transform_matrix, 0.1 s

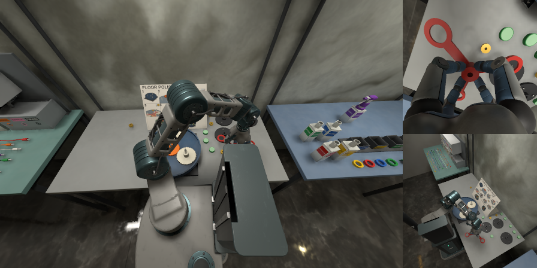R -252 -327 102, 0 0 -100, -10 -100 0, 32, tips 0 -25 156, 26 0 157, 0 26 157, -25 0 157. Base. Head -90 52. Camera -60 88 741, 0 -62 -79, -100 0 0
matrix: 0.995 -0.099 -0.003 -0.252 -0.099 -0.995 -0.005 -0.327 -0.003 0.005 -1.000 0.102; gripper: 0.032; thumb: 0.000 -0.025 0.156; index: 0.026 0.000 0.157; middle: 0.000 0.026 0.157; ring: -0.025 0.000 0.157
base: 0.000 0.000 0.000
head: -1.569 0.906

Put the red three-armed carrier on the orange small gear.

matrix: 0.979 -0.202 0.004 -0.203 -0.202 -0.979 -0.001 -0.328 0.004 0.000 -1.000 0.126; gripper: 0.017; thumb: 0.000 0.001 0.141; index: -0.014 0.000 0.129; middle: 0.000 -0.016 0.129; ring: 0.015 0.000 0.129
head: -1.567 0.906
